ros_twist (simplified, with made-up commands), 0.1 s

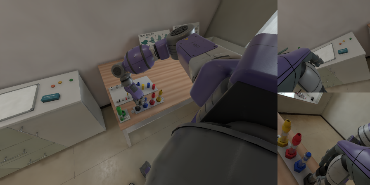R 343 -283 98, 0 -1 -100, -100 -5 0, 23, tips 15 28 124, 24 65 125, 6 66 125, -10 40 66. L 447 265 445, 0 0 -100, -100 0 0, 96, tips 15 12 123, 21 -106 124, 4 -106 125, -13 -107 122. Base. Head -45 50. Camera 104 -54 576, 45 -45 -77, -71 -71 0

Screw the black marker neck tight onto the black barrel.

right_twist: {linear: {x: 0.000, y: 0.000, z: 0.000}, angular: {x: 0.01, y: 0.02, z: -2.01}}
right_gripper: {position: 0.016}
right_thumb: {thumb_x: 0.000, thumb_y: 0.000, thumb_z: 0.000}
right_index: {index_x: 0.000, index_y: -0.012, index_z: 0.000}
right_middle: {middle_x: 0.000, middle_y: 0.000, middle_z: 0.000}
right_ring: {ring_x: 0.000, ring_y: 0.000, ring_z: 0.000}
left_twist: {linear: {x: 0.000, y: 0.000, z: 0.000}, angular: {x: 0.00, y: 0.00, z: 0.00}}
left_gripper: {position: 0.096}
left_thumb: {thumb_x: 0.000, thumb_y: 0.000, thumb_z: 0.000}
left_index: {index_x: 0.000, index_y: 0.000, index_z: 0.000}
left_middle: {middle_x: 0.000, middle_y: 0.000, middle_z: 0.000}
left_ring: {ring_x: 0.000, ring_y: 0.000, ring_z: 0.000}
cmd_vel: {linear: {x: 0.000, y: 0.000}, angular: {z: 0.00}}
head: {pan: 0.00, tilt: 0.00}
